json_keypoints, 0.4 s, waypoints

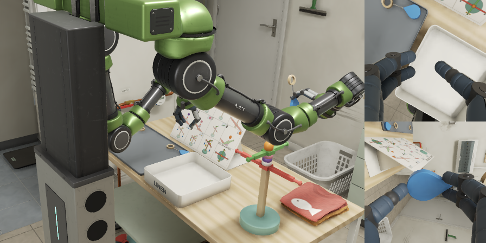R 732 -117 384, -1 96 -27, -5 27 96, 44, tips 0 -31 145, 12 31 147, -12 30 146. L 518 254 231, 21 21 -96, 36 -93 -12, 25, tips 0 21 146, 12 -21 147, -12 -20 146. Base. Camera -573 -997 964, 59 70 -40, 77 -64 3
{"right": {"points": [733.0, -232.4, 416.2, 733.2, -125.6, 352.8, 729.9, -108.3, 414.2], "thumb": [0.0, -30.9, 145.1], "index": [11.5, 30.6, 146.5], "middle": [-11.5, 29.7, 146.2]}, "left": {"points": [492.6, 228.9, 345.5, 525.7, 233.1, 228.1, 509.7, 274.6, 233.6], "thumb": [0.0, 21.4, 145.5], "index": [11.5, -20.6, 146.8], "middle": [-11.5, -20.3, 146.1]}, "base": [0.0, 0.0, 0.000]}

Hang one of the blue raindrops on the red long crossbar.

{"right": {"points": [732.6, -231.1, 416.9, 732.4, -122.4, 360.3, 729.9, -108.9, 407.5], "thumb": [0.0, -22.5, 143.5], "index": [11.5, 23.2, 144.9], "middle": [-11.5, 22.9, 145.0]}, "left": {"points": [492.2, 230.0, 345.4, 525.4, 234.1, 228.0, 509.4, 275.5, 233.5], "thumb": [0.0, 21.6, 144.9], "index": [11.5, -20.0, 146.2], "middle": [-11.5, -20.6, 146.2]}, "base": [-4.0, -71.8, -0.025]}
